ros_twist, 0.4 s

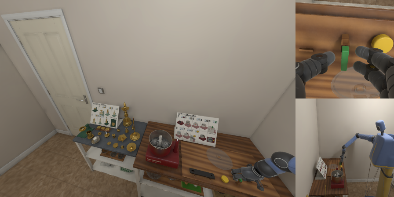R 695 -500 888, 21 3 -98, -11 99 1, 35, tips 0 -29 177, 15 28 178, -15 27 177. Base. Camera 142 21 1759, 82 30 -49, 34 -94 -1

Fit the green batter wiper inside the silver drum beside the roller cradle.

twist: {linear: {x: 0.000, y: 0.000, z: 0.000}, angular: {x: 0.00, y: 0.00, z: 0.00}}
gripper: {position: 0.025}
thumb: {thumb_x: 0.000, thumb_y: 0.014, thumb_z: -0.001}
index: {index_x: 0.000, index_y: -0.014, index_z: 0.001}
middle: {middle_x: 0.000, middle_y: -0.015, middle_z: 0.001}
cmd_vel: {linear: {x: 0.000, y: 0.000}, angular: {z: 0.000}}
